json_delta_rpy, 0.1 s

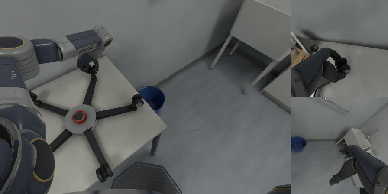R 463 -427 383, 0 0 -100, 100 0 0, 96, tips 15 -12 123, 21 106 124, 4 106 125, -13 107 122, -28 104 102. L 578 380 74, 0 0 -100, 14 -99 0, 41, tips 15 -18 124, 24 -74 125, 6 -74 126, -10 -42 56, -22 -41 51. Base. Head 9 58. Camera 102 10 643, 52 8 -85, 16 -99 0

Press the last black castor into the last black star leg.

{"right": {"position": {"x": -0.5, "y": -0.7, "z": 0.0}}, "left": {"position": {"x": -0.5, "y": 0.4, "z": -3.1}, "grip": 0.28}}
